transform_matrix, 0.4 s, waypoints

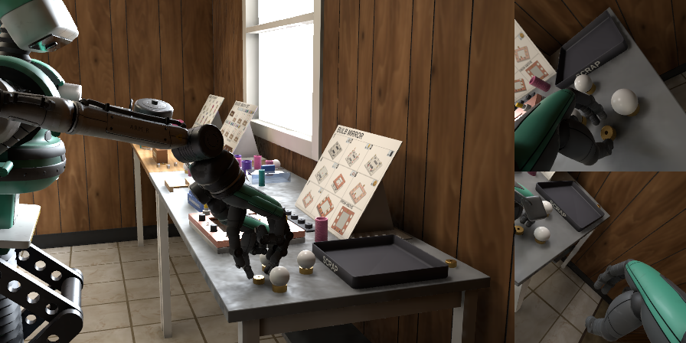R 440 -368 913, 0 0 -100, 99 17 0, 43, tips 15 18 124, 24 76 126, 6 76 125, -10 40 66, -21 39 60. L 521 -116 787, 0 -1 -100, -98 -18 0, 30, tips 16 -26 124, 23 -71 125, 6 -70 125, -10 -40 66, -21 -39 59. Base. Camera 189 -1207 1222, 28 94 -19, 96 -29 -1
right matrix: -0.171 0.985 -0.001 0.440 0.985 0.171 0.004 -0.368 0.004 0.000 -1.000 0.913; gripper: 0.043; thumb: 0.015 0.018 0.124; index: 0.024 0.076 0.126; middle: 0.006 0.076 0.125; ring: -0.010 0.040 0.066; little: -0.021 0.039 0.060
left matrix: 0.177 -0.984 0.000 0.521 -0.984 -0.177 -0.006 -0.116 0.006 0.001 -1.000 0.787; gripper: 0.030; thumb: 0.016 -0.026 0.124; index: 0.023 -0.071 0.125; middle: 0.006 -0.070 0.125; ring: -0.010 -0.040 0.066; little: -0.021 -0.039 0.059
base: 0.000 0.000 0.000

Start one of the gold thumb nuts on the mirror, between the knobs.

right matrix: -0.171 0.985 -0.001 0.439 0.985 0.171 0.004 -0.368 0.004 0.000 -1.000 0.913; thumb: 0.015 0.017 0.125; middle: 0.006 0.076 0.126; ring: -0.010 0.040 0.065
left matrix: 0.178 -0.984 0.003 0.521 -0.984 -0.178 -0.009 -0.115 0.009 -0.002 -1.000 0.773; gripper: 0.033; thumb: 0.015 -0.023 0.124; index: 0.023 -0.070 0.125; middle: 0.006 -0.071 0.125
